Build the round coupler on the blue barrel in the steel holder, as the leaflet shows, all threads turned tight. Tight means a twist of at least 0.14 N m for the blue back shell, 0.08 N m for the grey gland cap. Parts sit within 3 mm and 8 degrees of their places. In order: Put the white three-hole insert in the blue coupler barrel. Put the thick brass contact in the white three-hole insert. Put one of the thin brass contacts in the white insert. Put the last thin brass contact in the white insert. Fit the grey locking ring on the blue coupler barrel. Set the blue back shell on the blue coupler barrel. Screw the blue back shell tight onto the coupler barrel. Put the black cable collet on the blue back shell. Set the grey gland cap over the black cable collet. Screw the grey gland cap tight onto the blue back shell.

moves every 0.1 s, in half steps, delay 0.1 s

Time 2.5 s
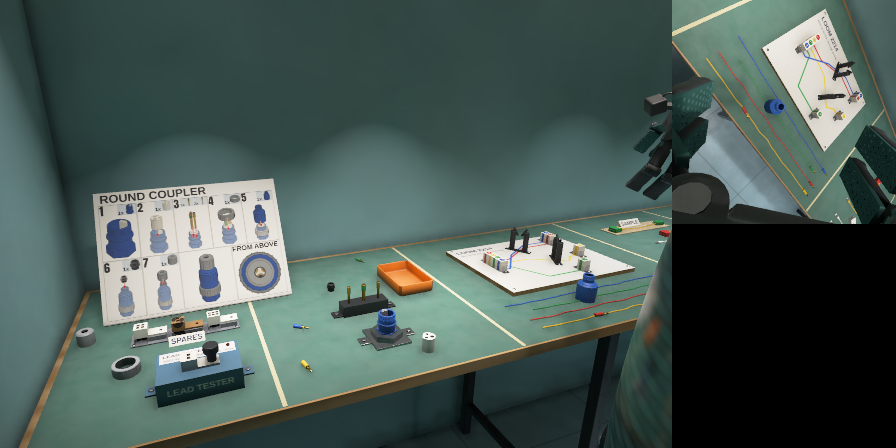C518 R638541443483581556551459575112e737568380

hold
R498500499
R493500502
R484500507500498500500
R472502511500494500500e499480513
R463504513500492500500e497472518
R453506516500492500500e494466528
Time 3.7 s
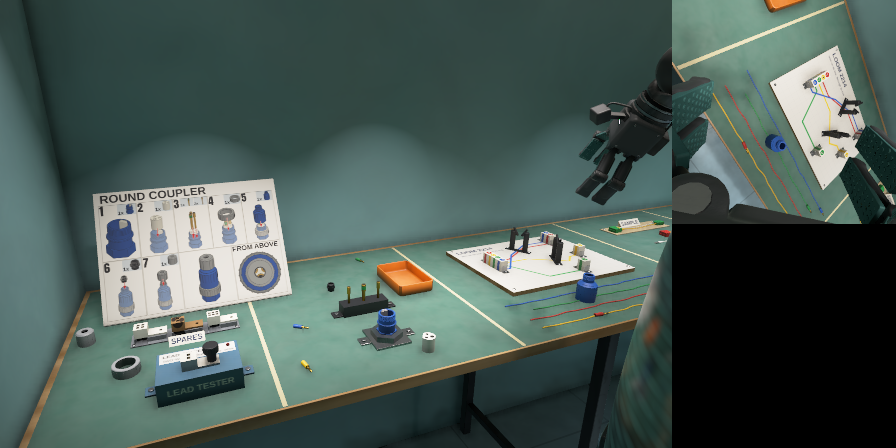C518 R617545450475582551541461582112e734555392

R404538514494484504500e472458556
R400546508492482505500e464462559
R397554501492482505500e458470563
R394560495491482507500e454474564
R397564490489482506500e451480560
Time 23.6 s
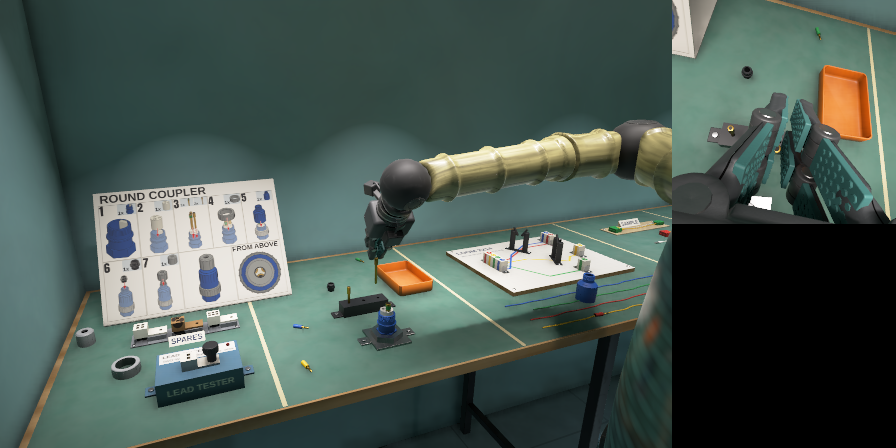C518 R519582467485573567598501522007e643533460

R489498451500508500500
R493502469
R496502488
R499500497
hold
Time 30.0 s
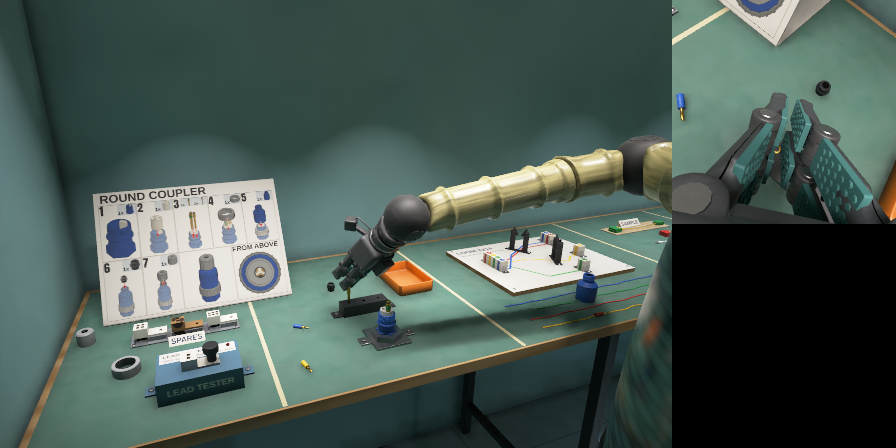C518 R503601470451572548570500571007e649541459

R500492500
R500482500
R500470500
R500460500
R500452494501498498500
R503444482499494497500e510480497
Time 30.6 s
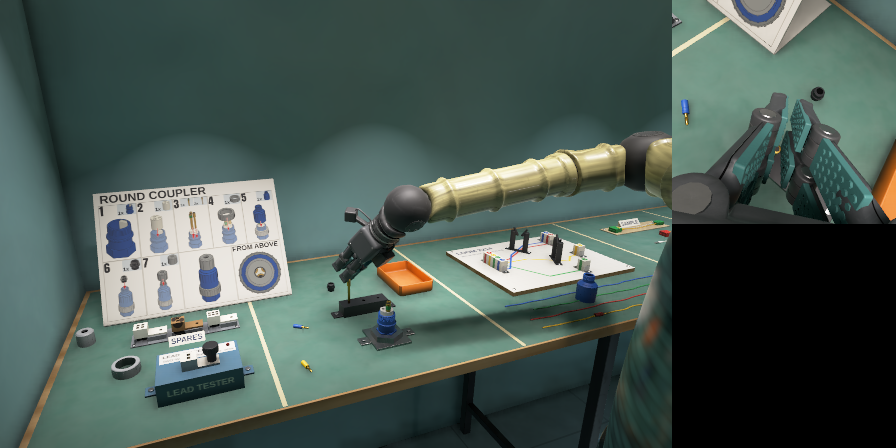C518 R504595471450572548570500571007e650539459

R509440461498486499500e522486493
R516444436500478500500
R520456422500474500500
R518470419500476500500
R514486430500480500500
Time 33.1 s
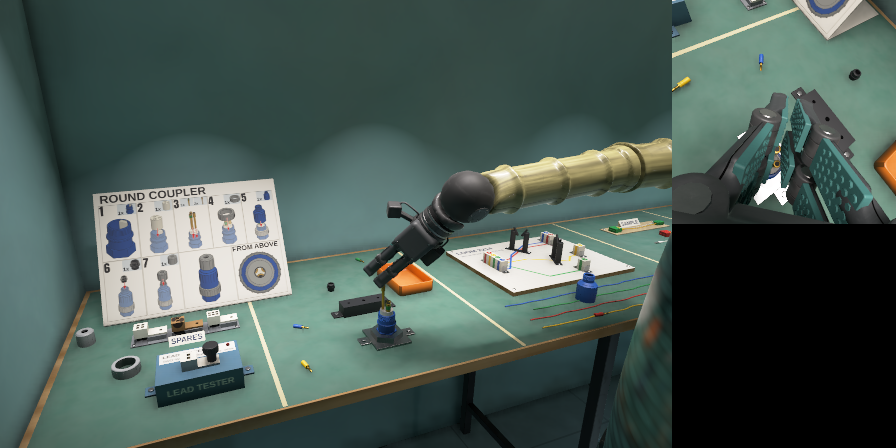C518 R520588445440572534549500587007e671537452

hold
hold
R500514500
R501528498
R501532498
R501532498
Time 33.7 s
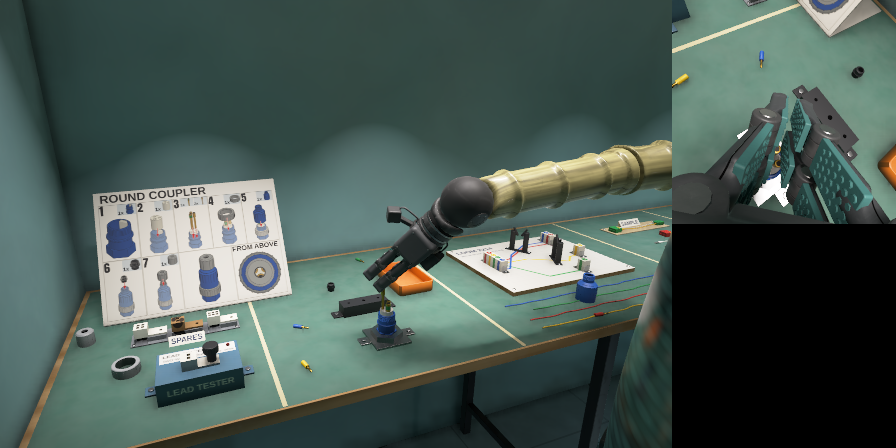C518 R519591445440572534549500587007e670538452

R498526499
R498518499500500500510
R500510500
hold
hold
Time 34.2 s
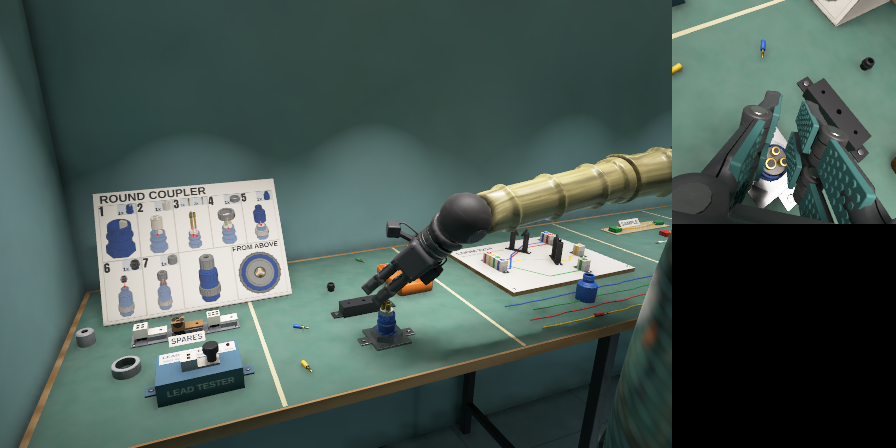C518 R519597445440572534549500587017e670540452

hold
hold
R494476498500500500540
R482456495500498500540
R451458487502498501540
R422470480503498499534e410488532
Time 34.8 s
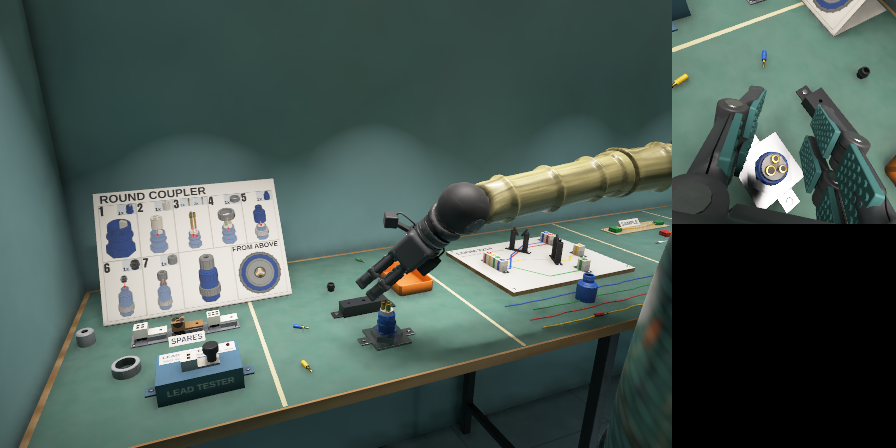C518 R517591445439572533549500587056e669538453

R404480478e390492534
R399486478500498500500e388494529
R400490476e388494523
R400490476501496503500
R398496475
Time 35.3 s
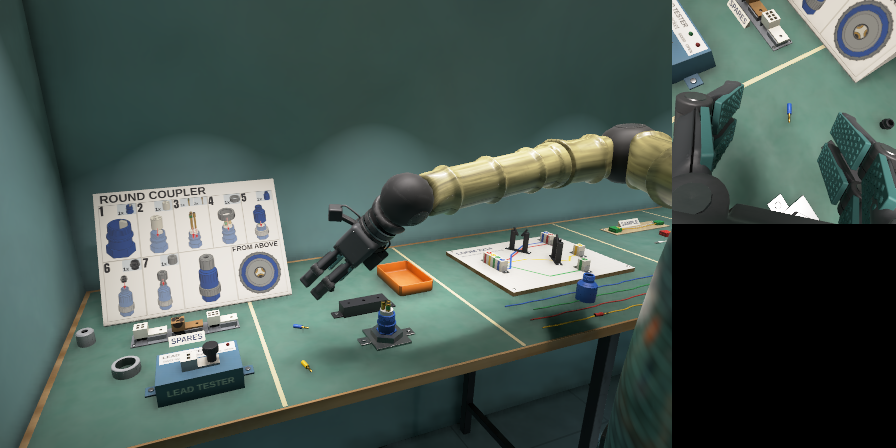C518 R490587439439572532547500588077e640535461

R398498475501496503500
R400498476
R400500476501496503500e400504498
R400502476501496503500e398512492
R400506476502496501500
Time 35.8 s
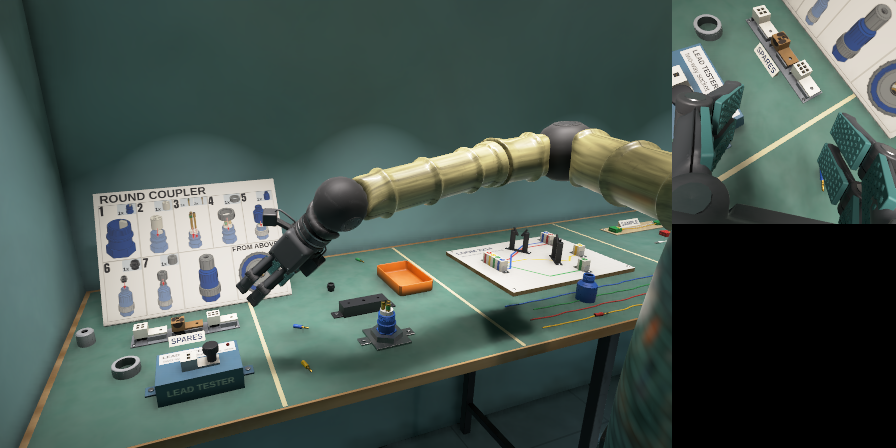C518 R462586432437572530544500590077e611534462

R400506476502496501500
R400510476501496503500
R402512477501496503500
R402516477501496503500e408516473
R402518477e410522472
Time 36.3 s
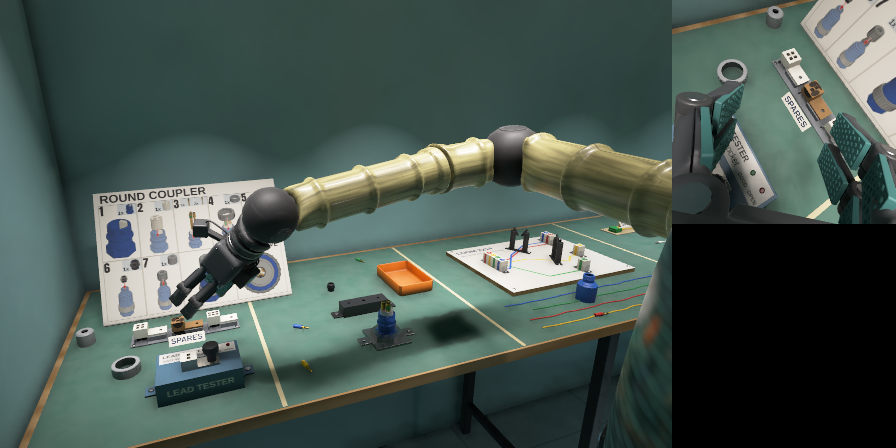C518 R434589426436571529541500591077e583535458

R402520477501496503500
R403524479
R410536478
R420540484501498503500
R437544486
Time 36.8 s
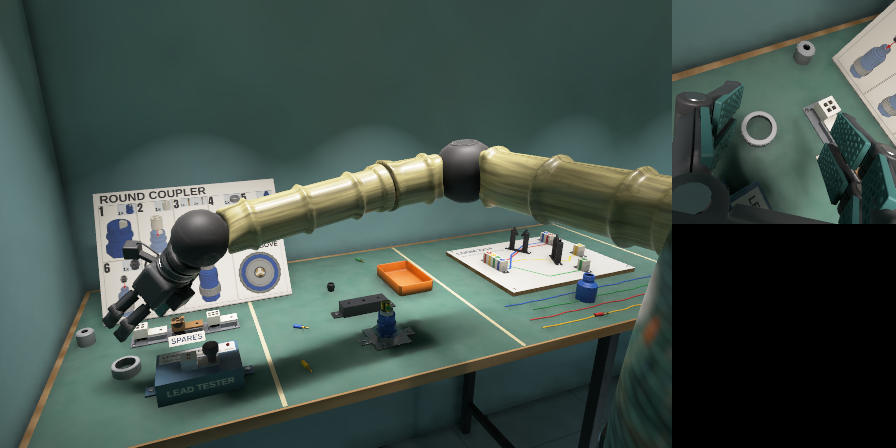C518 R408596420435570527539500592077e559540448

R462546492502498501500
R484542496
R497524501
R502508501
hold
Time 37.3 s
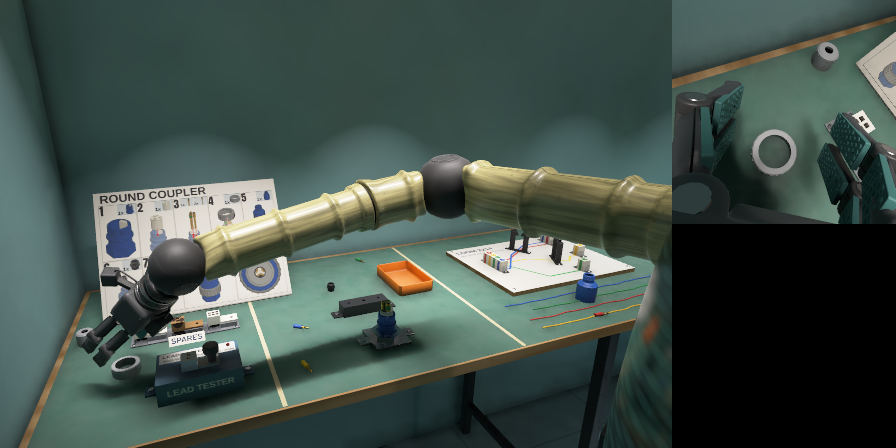C518 R400605419434570527538500593077e550546443

R500502500
hold
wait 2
R502500501
hold
hold
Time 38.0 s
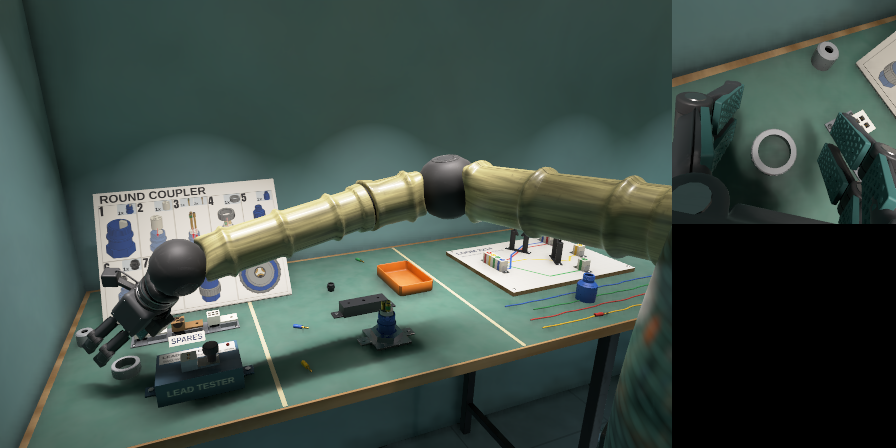C518 R401606419434570527538500593077e550546443

hold
R497516501500500500486e502518501
R497532503
R497532503
R497520503
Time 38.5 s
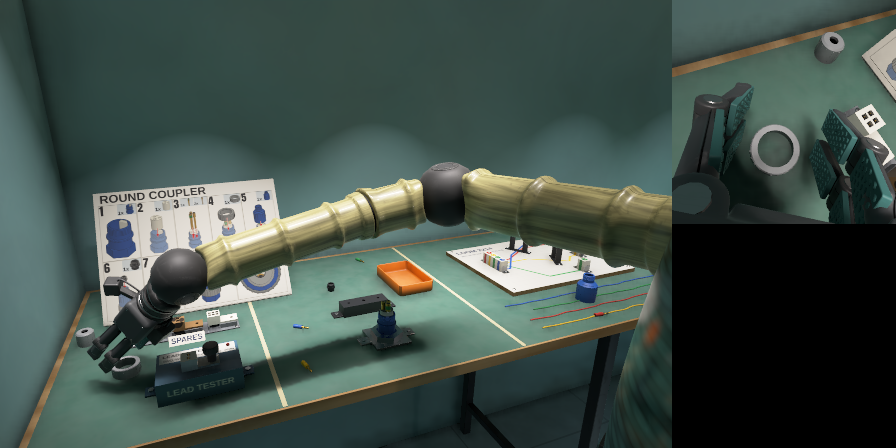C518 R400610419434570527538500593063e550550443

R501520498
R500520500
R500512500
R501504498
hold
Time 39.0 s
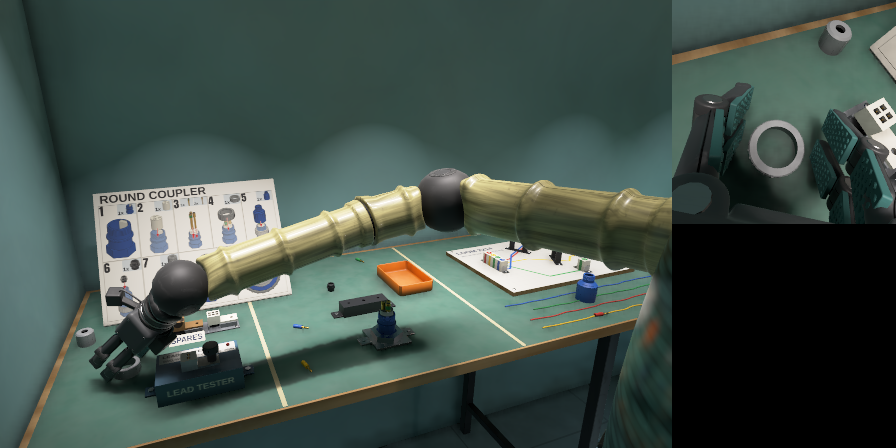C518 R400615420434570527538500593063e549552442

hold
R500500500499500502460
R500500500499500502460
R500498500500500500460
R500498500500500500460
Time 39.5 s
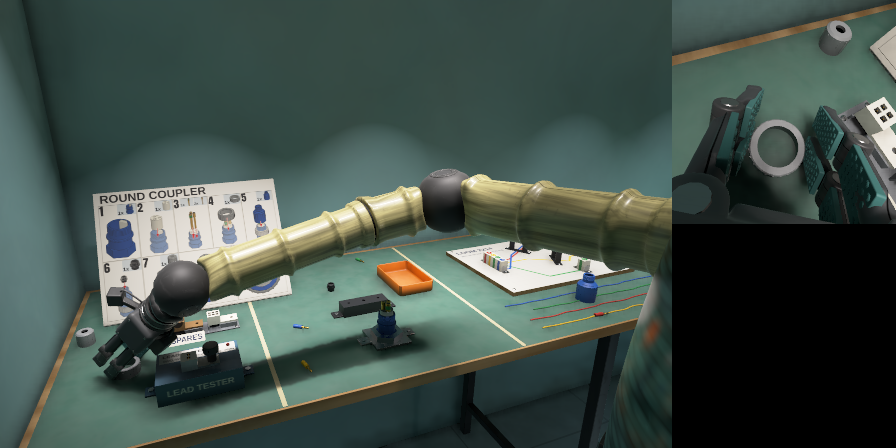C518 R400615420433570527538500593046e550553443

R501496498500500500490
R503480499500500500490
R506460502500500500490
R522438504
R543426510500502500500
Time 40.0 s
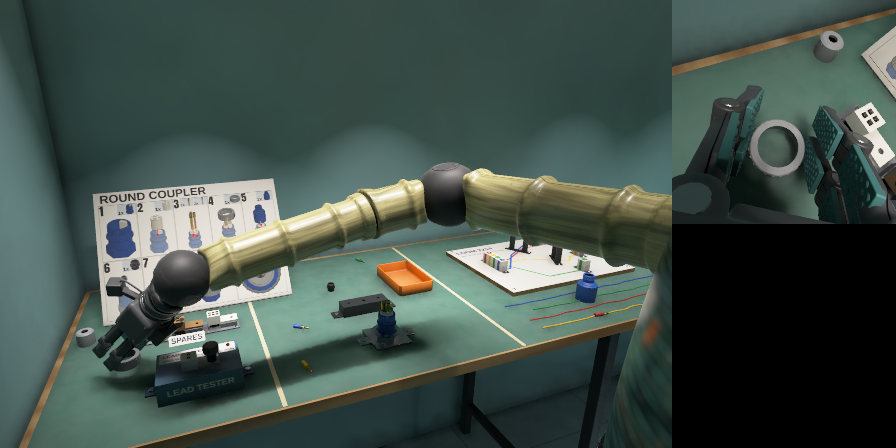C518 R401609420433570527538500593046e551550443

R569430516501504498500
R587440519499504497500
R597452521498504499500e585472540
R601460522498504499500e591480537
R605468523500504500500e596484535
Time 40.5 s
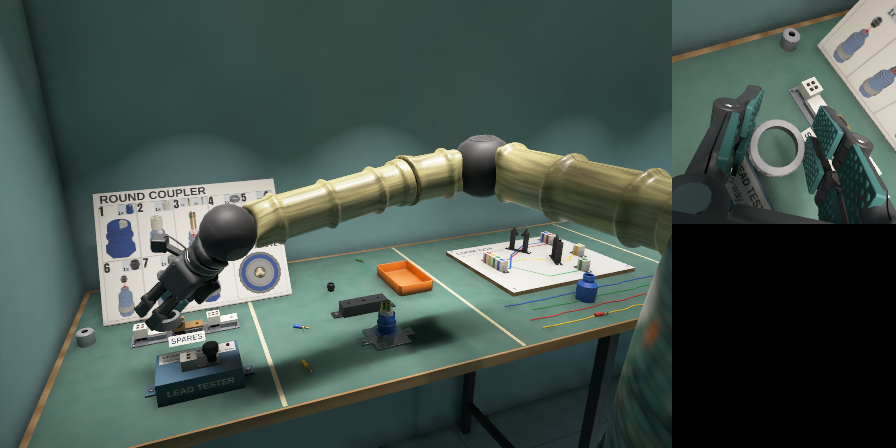C518 R423592424434570529541500591046e568539452

R605474523501504498500e599486532
R607480522499506497500
R607486522499506497500
R609486523498506499500
R609488523500506500500
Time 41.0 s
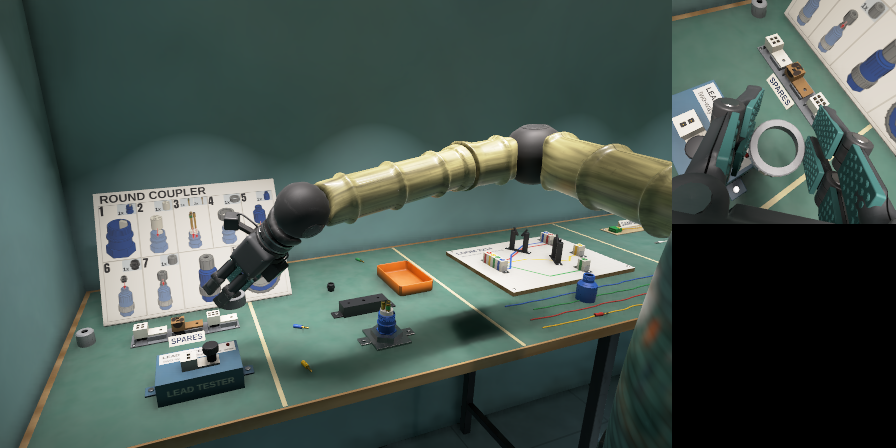C518 R452586430436570532545500590046e595535460

R609492523501504498500e608498510
R609496523499504497500e612504505
R608498525498506499500
R610500526500506500500
R609502523501504498500
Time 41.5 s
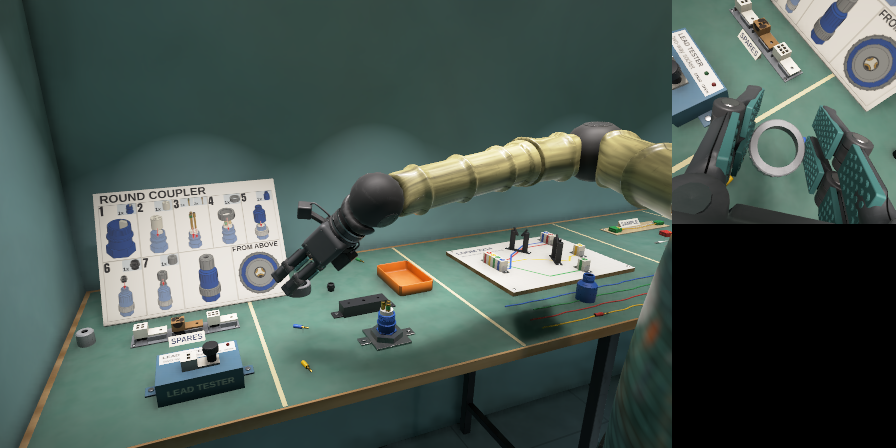C518 R482584436437569535549500587046e625534462

R609506523499504497500
R609510523498504499500e623516475
R607514522500504500500e619522469
R597520521500504500500
R582526517
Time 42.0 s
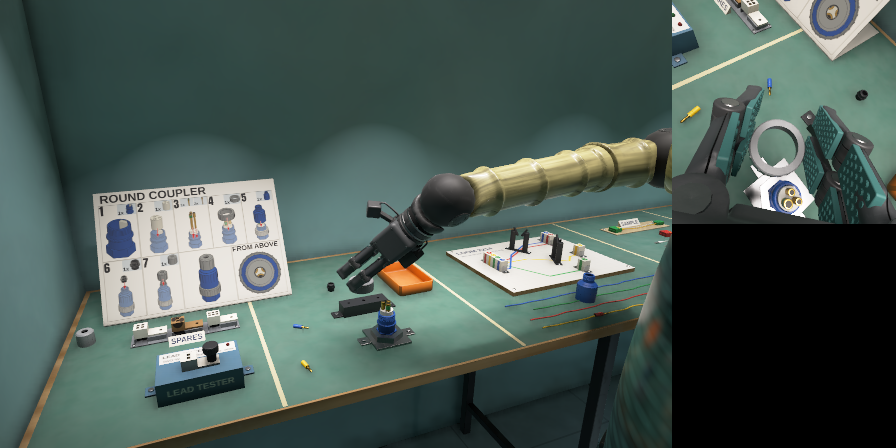C518 R512586443438569537552500585046e659537456

R552536510
R525538503501502498500
R506526500
R500508500
hold
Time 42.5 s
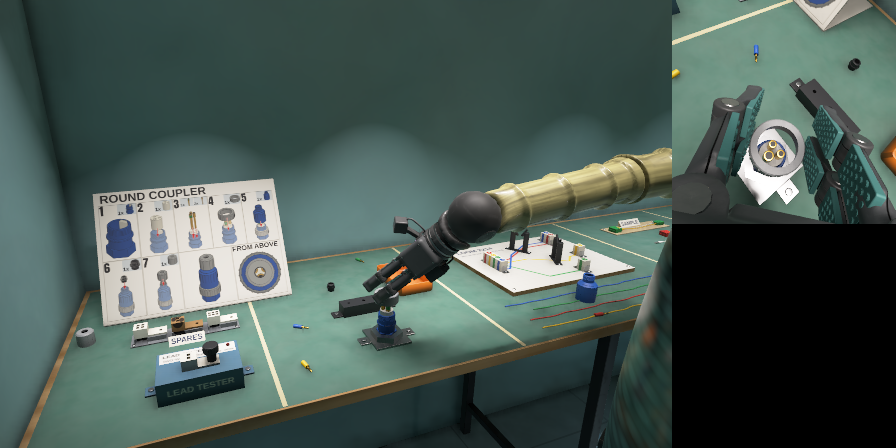C518 R522594445439570538553499585046e672541451

hold
hold
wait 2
R497498497
hold
R498500499
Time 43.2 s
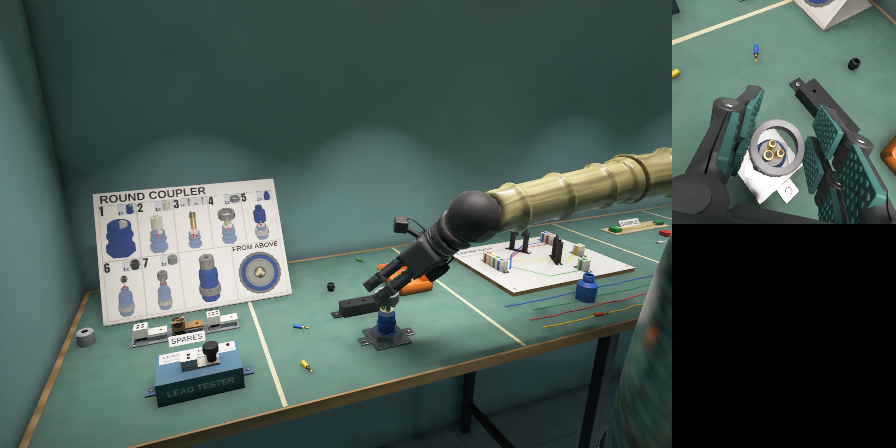C518 R522594444439570538553500585046e672541451

hold
hold
R501522498
R503544499
R502546501499500502500
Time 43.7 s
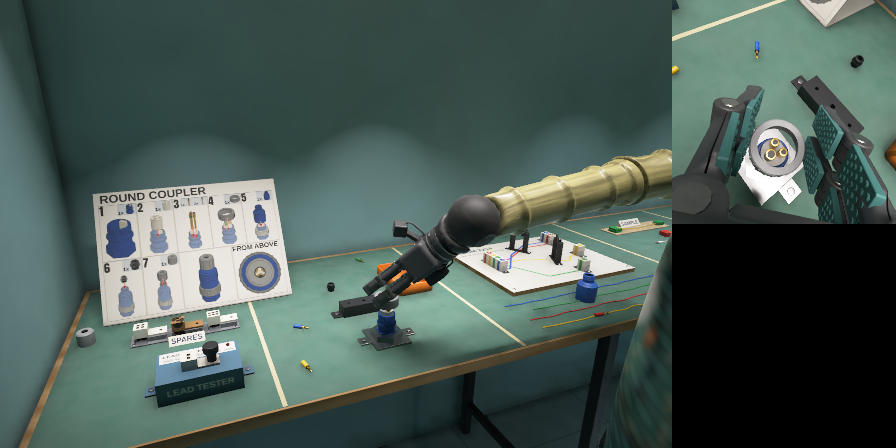C518 R522597444440570538553500585046e672541451

R500536500
R501526498
R499516497
R500512500
R500512500
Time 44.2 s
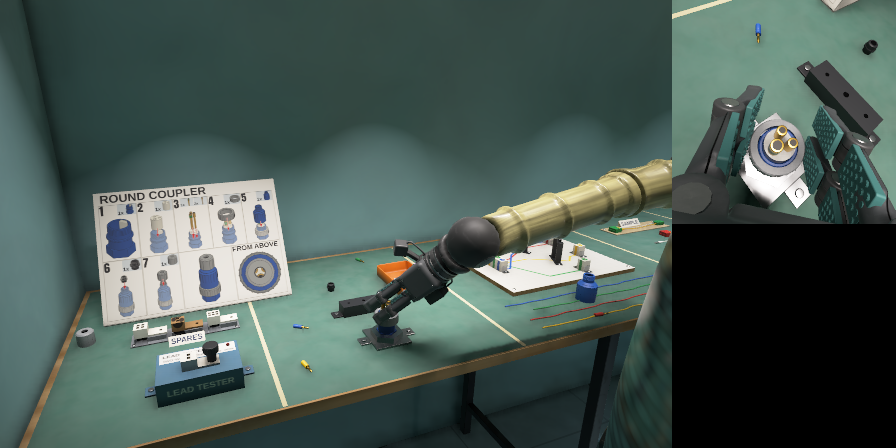C518 R522605445439570538553500585046e671544452

Re498510499
hold
hold
hold
R499506497e497494501
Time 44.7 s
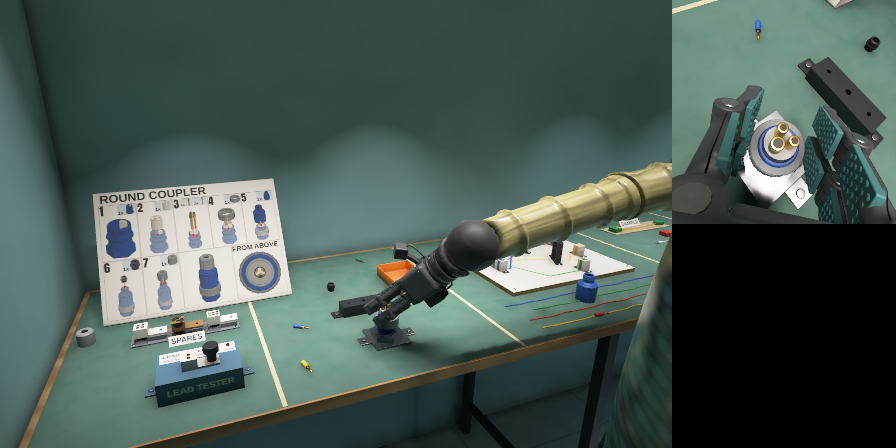C518 R522606445439570538553500585046e671546452

R499512497
R500512500
R500512500500500500515
R500506500
hold
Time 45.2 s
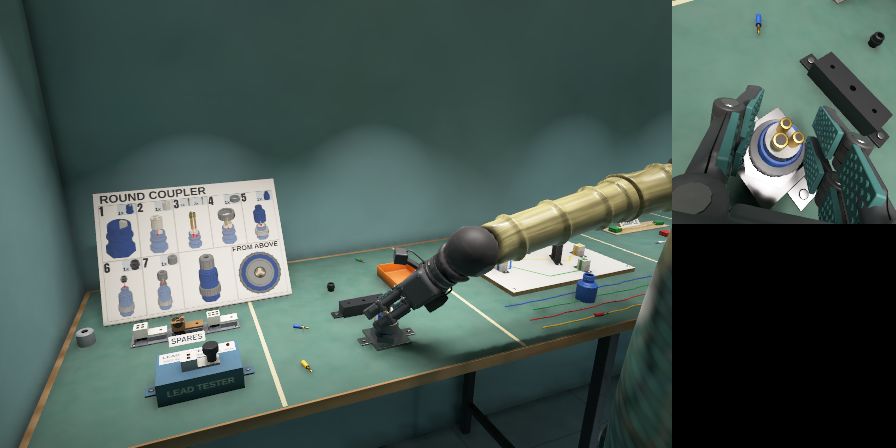C518 R522609445439570538553500585051e671546452

hold
hold
hold
R498482499500500500508
R498466499
R501456498
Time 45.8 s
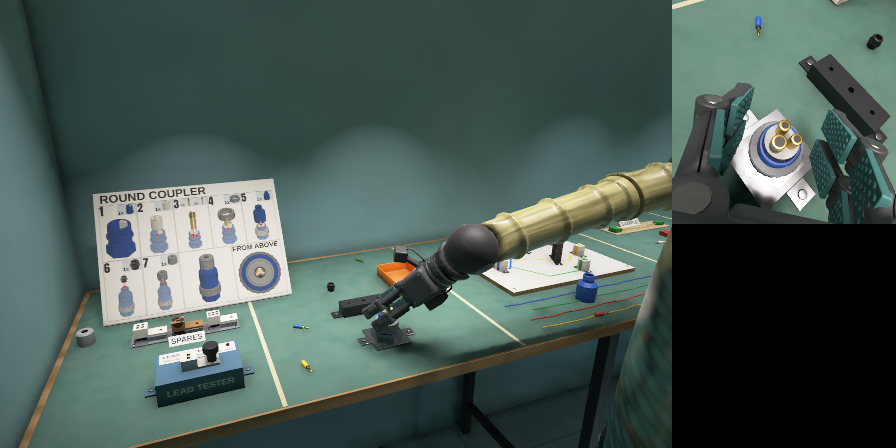C518 R522607445439569538553500585067e671545452

R501450498
R504440501501500498500
R515438506500498496500
R546450514498498493500
R579466524496496488500
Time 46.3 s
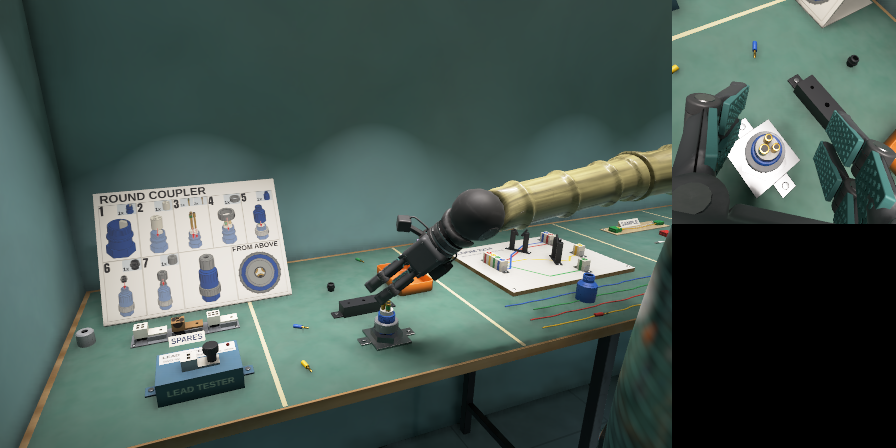C518 R525592445440571537552499585069e674539450

R596478529495494485500e596502445
R598486529496494483500
R598492529496494481500
R600494530495494481500
R600494530493492478500
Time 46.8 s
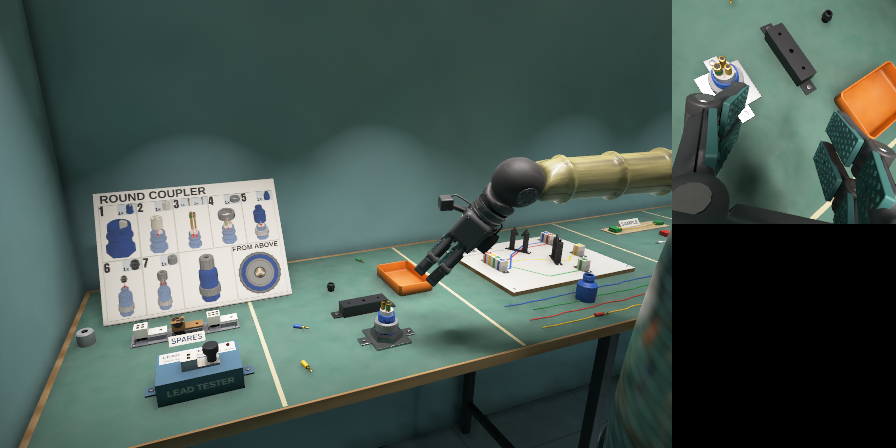C518 R551587453449580532547495588069e698539436

R599496532493492478500
R599498532493492478500
R602500531492490477500
R602500531492490477500
R600502530492490477500
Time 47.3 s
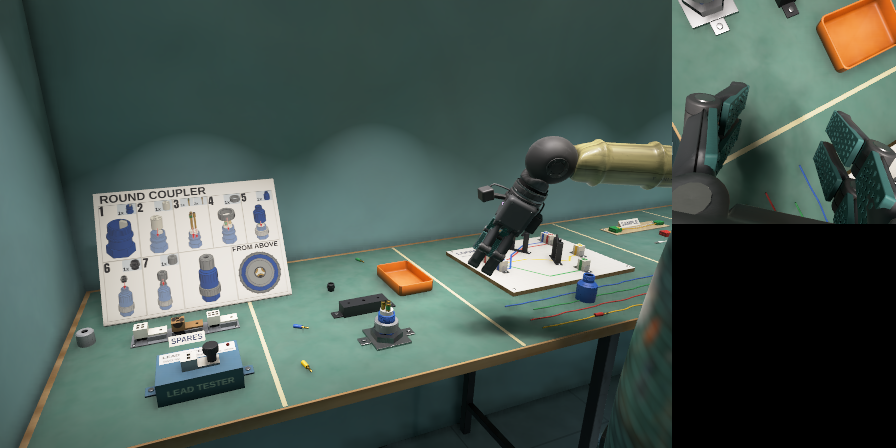C518 R579587461463590522538493592069e715542421

R600504530492490477500
R602506531492490477500e528506466
R602506531492492477500e522502470
R602506531492492477500e519504473
R602508531491490479500e519504473
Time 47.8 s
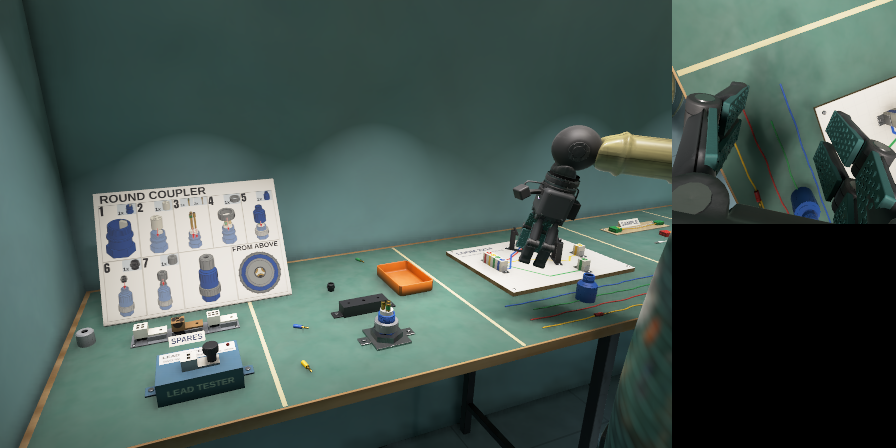C518 R607588469480597512528494596069e724545410

R600510530490490481500
R599514532492492482500
R597516531494492483500
R591520527493494484500
R577524523494496487500
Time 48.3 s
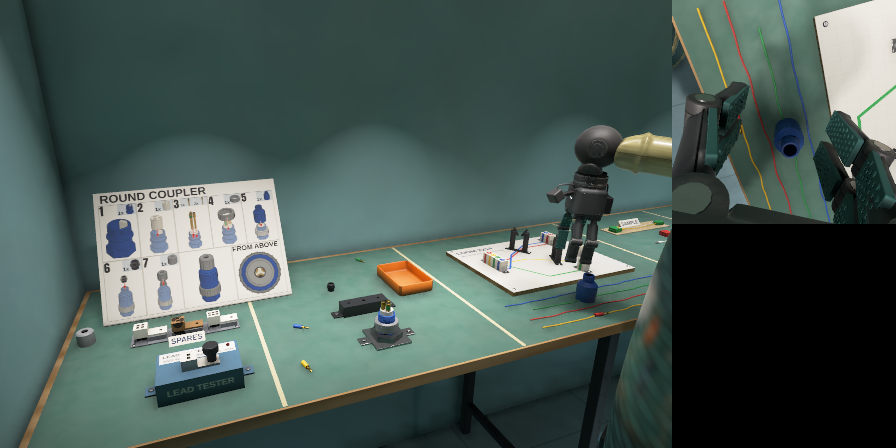C518 R634591477494600502519499598069e729547402

R552530516497496490500
R529532509
R510518502500500496500
R501504498
hold
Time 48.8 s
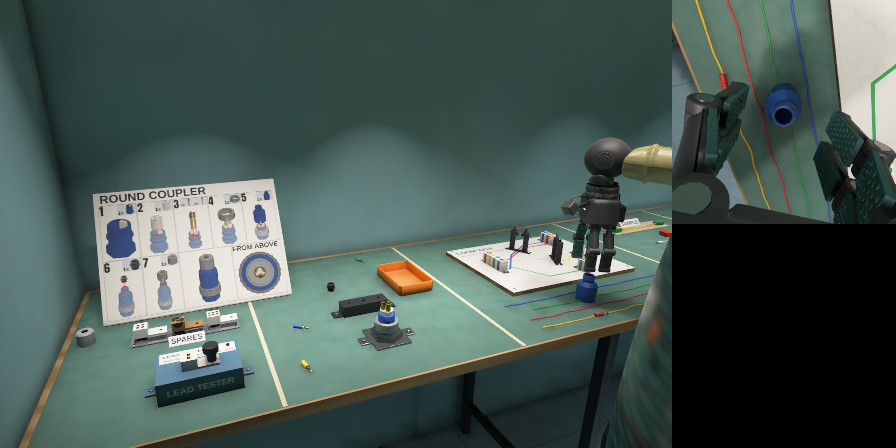C518 R645598481499600499517501599069e731548398

hold
hold
hold
R493496495
R493496495
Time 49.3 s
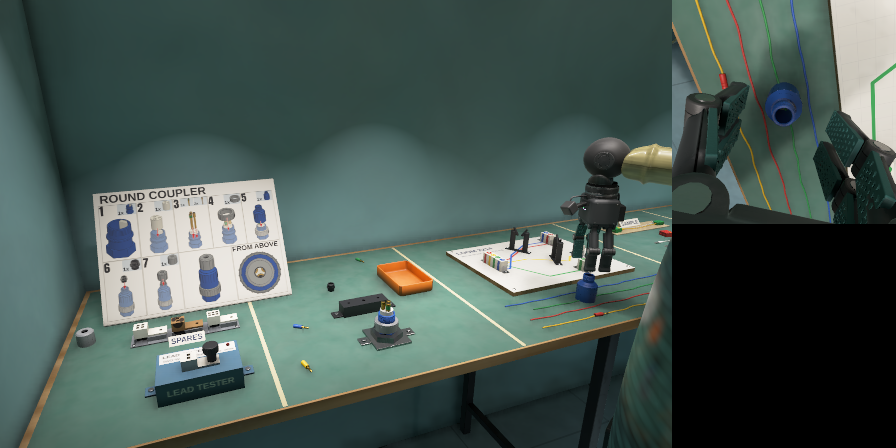C518 R644598481500600500517500599069e731548399

R495498496
R497500497
hold
hold
R506522500500500500486
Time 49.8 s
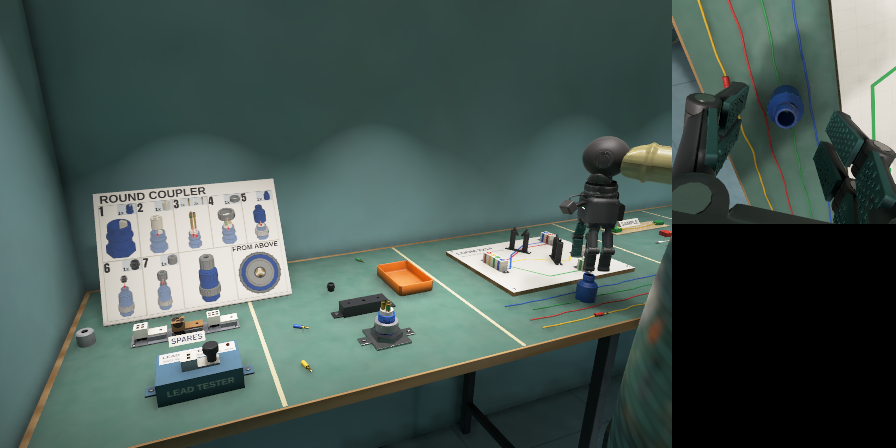C518 R643597480500600500517500599069e731548399

R510544502
R510552502
R506550502
R504548501
R502546501
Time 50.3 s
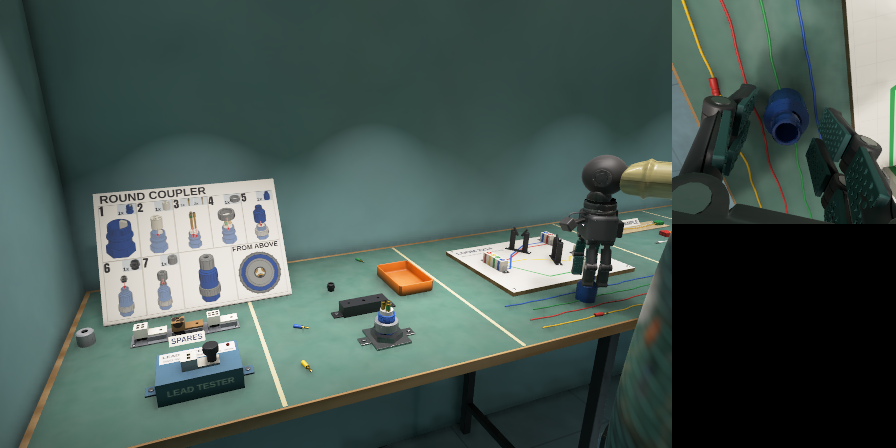C518 R645608480500600500517500599055e731548398

R502538501
R500528500
R501514498
hold
hold
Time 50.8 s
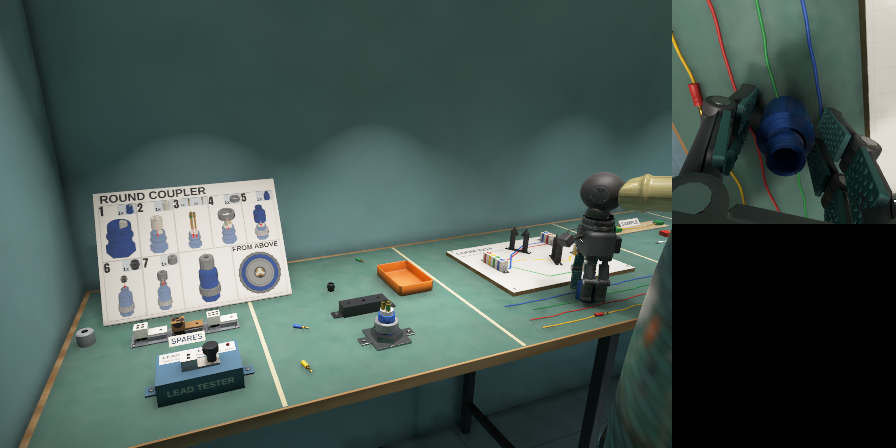C518 R645616481500600500517500599055e731548398

hold
hold
hold
hold
R498498499
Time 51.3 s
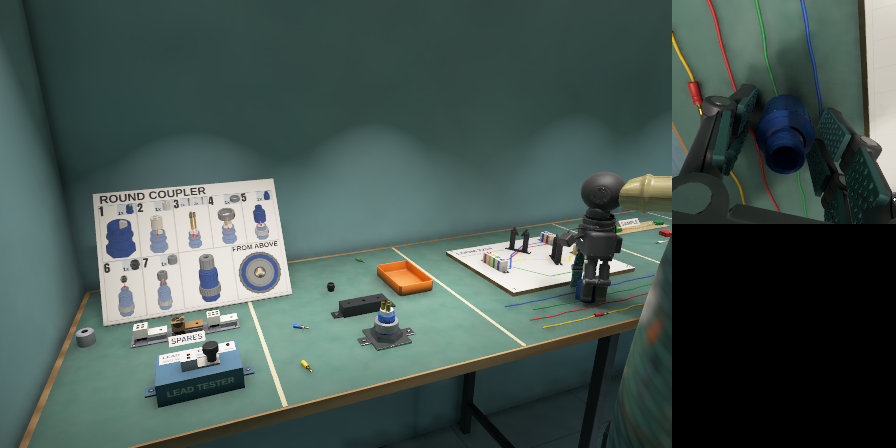C518 R646616481500600500517500599055e731548398

hold
R497498497
hold
hold
R498500499500500500460
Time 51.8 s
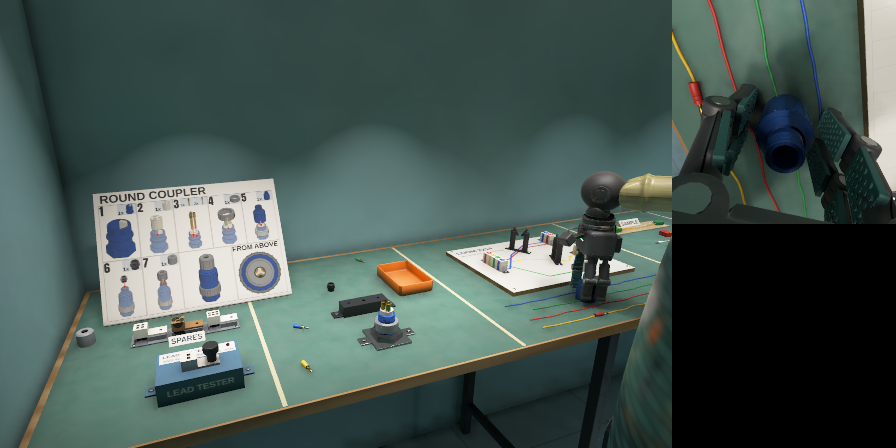C518 R646616481500600500517500599055e731548398

R498500499500500500460
R499500497500500500460
R499502497500500500490
R500492500500498500490
R500474500500494500490e500492500
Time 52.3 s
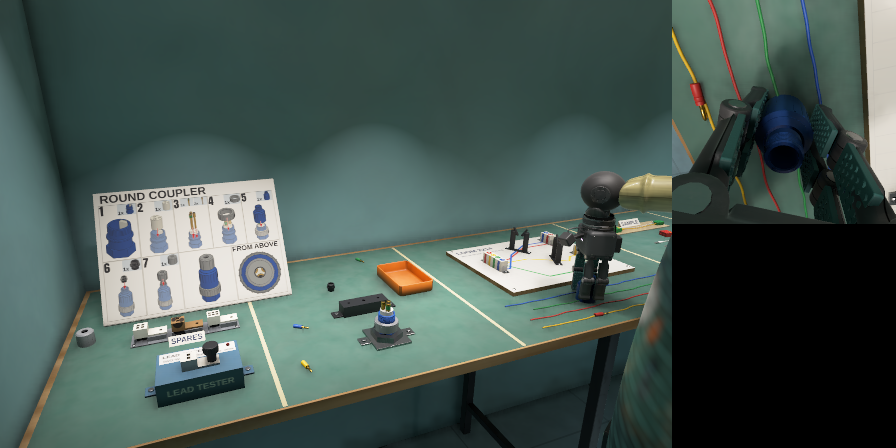C518 R645616480500600500517500599039e731548398

R488452498500486500500
R469434490500474500500
R448428484500462500500
R427436478500454500500
R414446473500448500500
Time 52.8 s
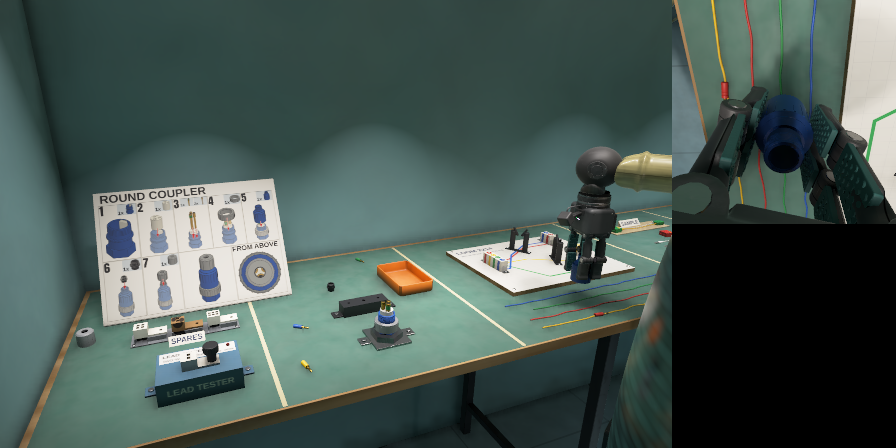C518 R638600478500600500493500600039e730547400

R406456470498444499500
R403464469498440499500
R400470470500436500500
R402476471499434502500
R402480471497434501500
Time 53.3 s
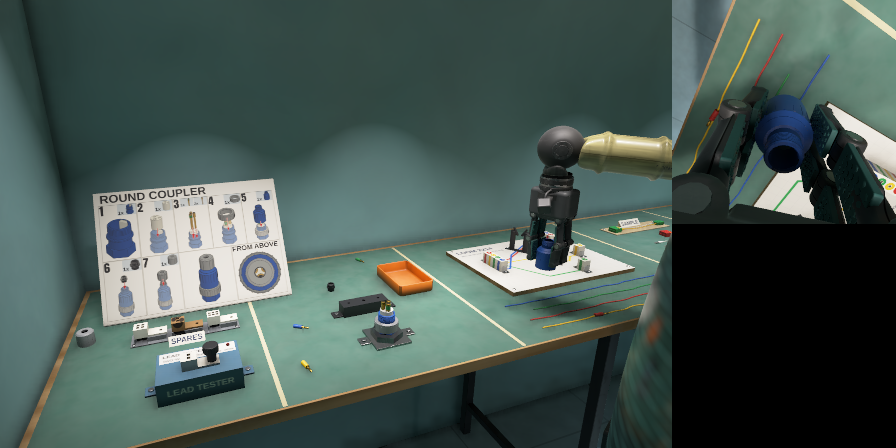C518 R611590470500600500440500580039e719543416

R402484471497432501500
R404486471499430502500
R406490472499430502500
R404492471499428502500
R401492468500428500500e419486559
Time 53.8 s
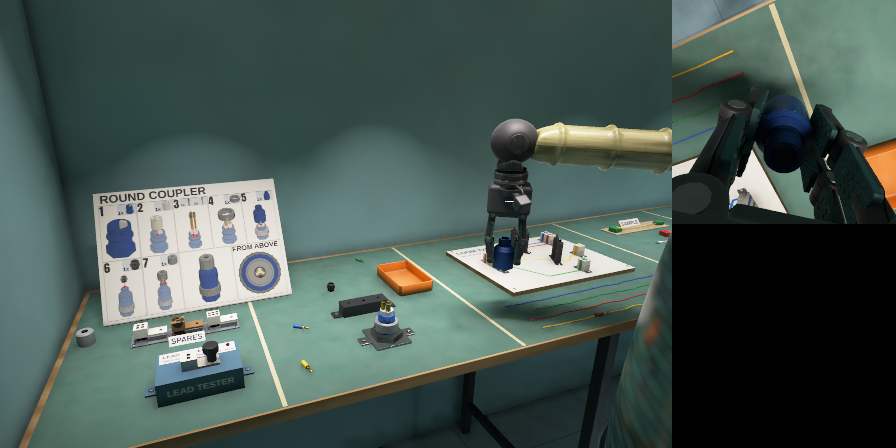C518 R584586462500600500403500526039e702537433

R399492467500430500500
R399496467499432502500
R399498467499434502500
R401502468499438502500
R398502469500440500500e406488543
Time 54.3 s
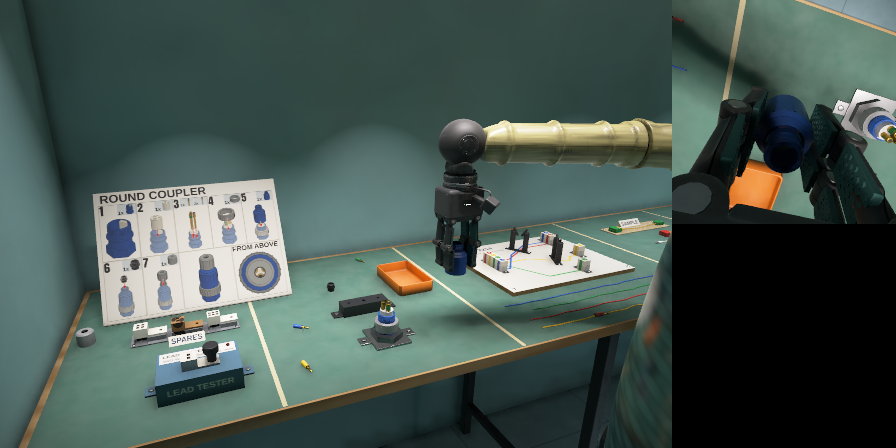C518 R557585454500600500408500461039e678532448

R400504470500442500500e401494539
R401510468500446500500e401498534
R408516471499454502500
R418520473499462502500
R440528479501472503500
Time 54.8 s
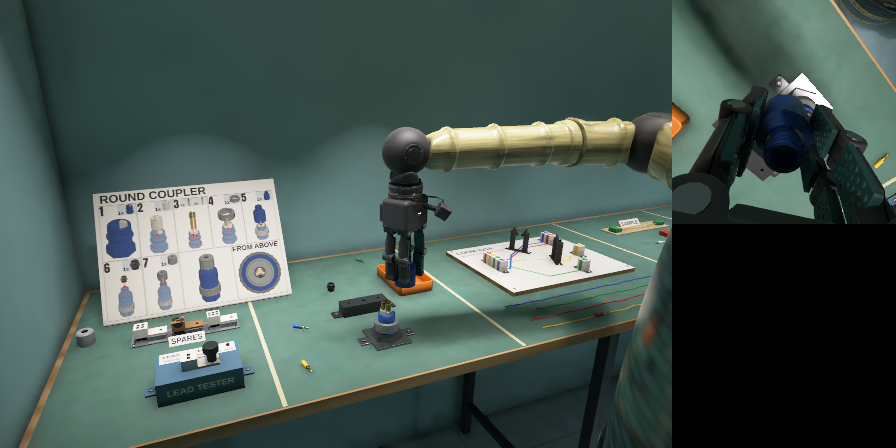C518 R530588446501600499438500421039e651530458

R468534490501484503500
R488528498499492502500
R498512499
hold
hold
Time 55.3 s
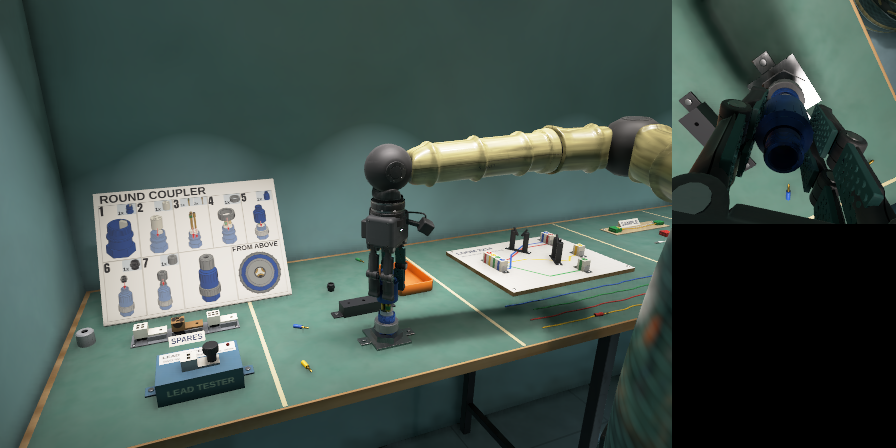C518 R523594444500600499448499415039e642532460

hold
R500500500
hold
R502502501
R504502501
R502502501
hold
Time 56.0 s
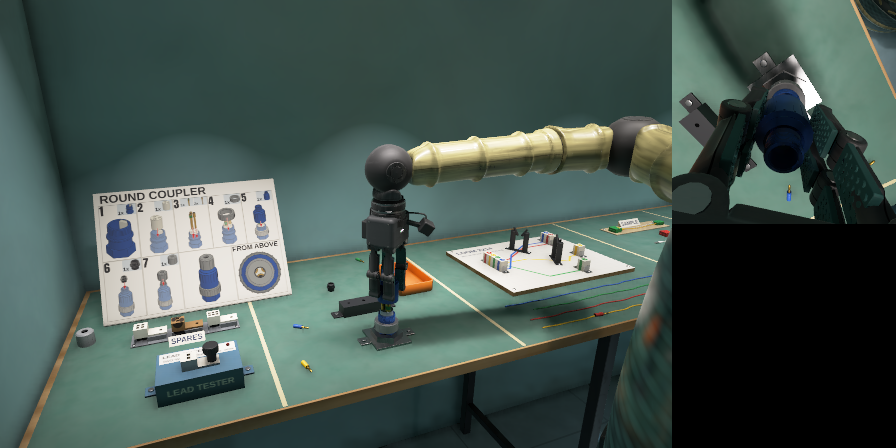C518 R524594444500600499448499415039e642532460

hold
hold
R499510497
R498522495
R497528497
